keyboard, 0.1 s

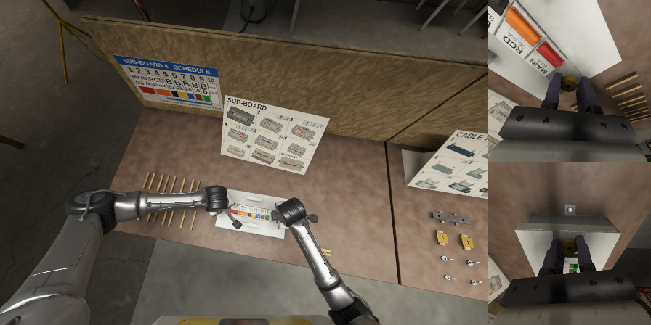R 149 802 74, 0 100 0, 5 0 -100, 24. L -88 802 116, 1 100 1, -86 1 -51, 29. Base. Head 0 69. Camera 890, 0 93 36, 100 0 0

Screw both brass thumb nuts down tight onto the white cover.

R> x8 L> x12
